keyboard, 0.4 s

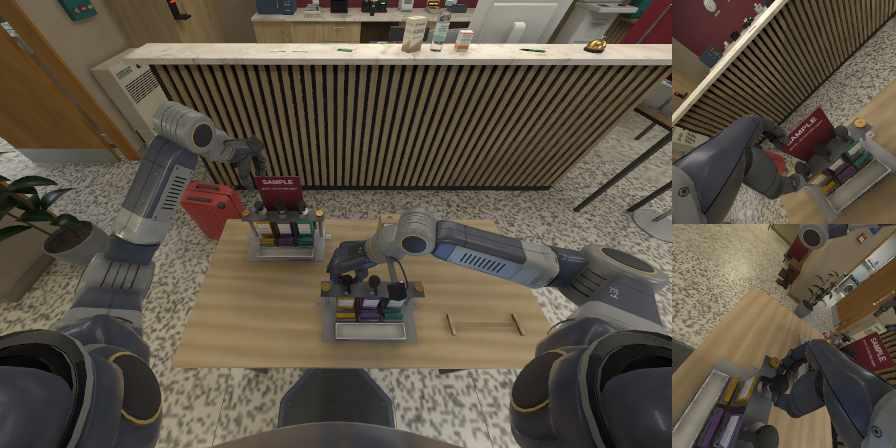R 28 531 236, -1 100 0, -99 -1 13, 21, tips 15 27 124, 23 63 125, 6 63 125, -10 40 59, -21 39 54. L -219 406 469, 0 100 0, -17 0 -99, 48, tips 15 -15 124, 24 -78 126, 7 -78 126, -10 -40 66, -21 -39 59. Base. Head 0 52. Camera 719, 0 79 61, 100 0 0

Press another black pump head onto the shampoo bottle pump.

R> e6 x15 ring 0 1 -1 little 0 1 -2
